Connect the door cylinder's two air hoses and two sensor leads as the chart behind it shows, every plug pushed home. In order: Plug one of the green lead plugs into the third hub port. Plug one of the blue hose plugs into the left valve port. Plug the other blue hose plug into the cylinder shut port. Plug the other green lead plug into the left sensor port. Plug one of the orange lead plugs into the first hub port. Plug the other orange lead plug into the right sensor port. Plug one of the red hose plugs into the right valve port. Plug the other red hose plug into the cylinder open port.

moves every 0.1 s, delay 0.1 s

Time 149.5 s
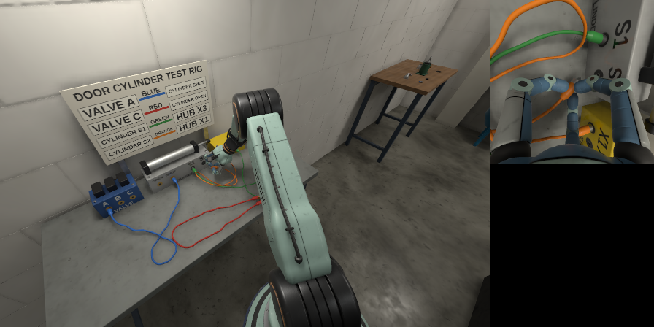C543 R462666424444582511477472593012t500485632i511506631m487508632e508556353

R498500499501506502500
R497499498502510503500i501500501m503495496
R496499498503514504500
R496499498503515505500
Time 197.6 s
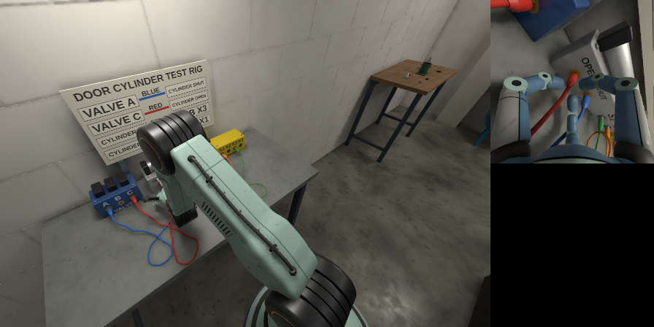C543 R413663389441535573556452568027t500477633i518510632m482511633e467557328

R512471485496501497500m501500500
R512468484491500493500m503499499
R512466484486500489500
R513466485483500486500m502499500
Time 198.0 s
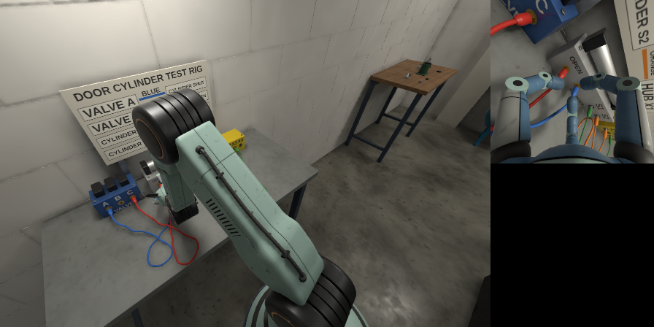C543 R418651383443543570554454571029t500478633i519510632m479512633e475542320

R512468485483500486500m501499500
R509475489486500489500
R504484493490500493500
R501492497495500496500
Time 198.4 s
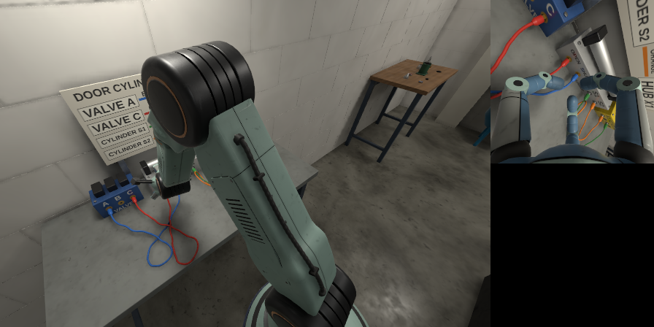C543 R423639377454567558546462580028t500478633i519510632m481511633e489525308

R500497499
hold
hold
hold
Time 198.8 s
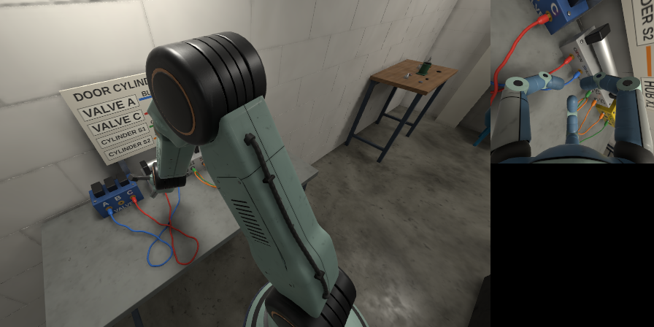C543 R424637375456571555545464582028t500478633i519510632m481511633e491523306

hold
hold
hold
hold
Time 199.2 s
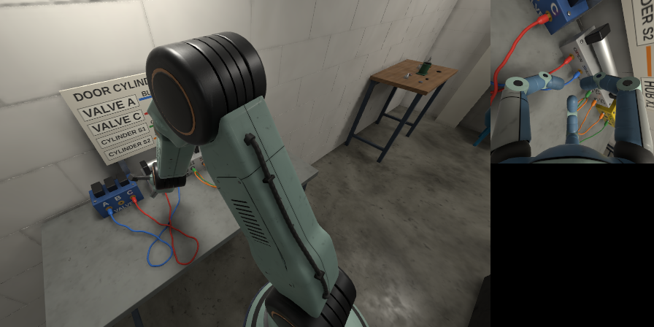C543 R424637375456571555545464582028t500478633i519510632m481511633e491523306

hold
hold
hold
hold
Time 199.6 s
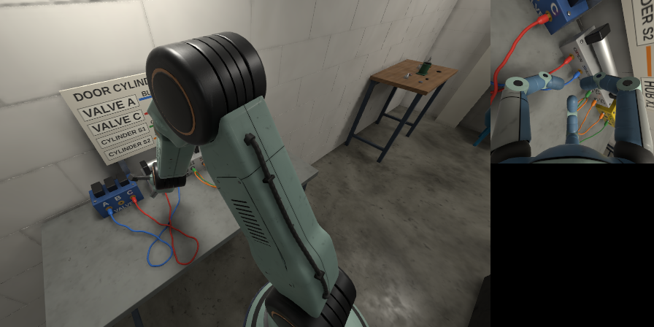C543 R424637375456571555545464582028t500478633i519510632m481511633e491523306

done
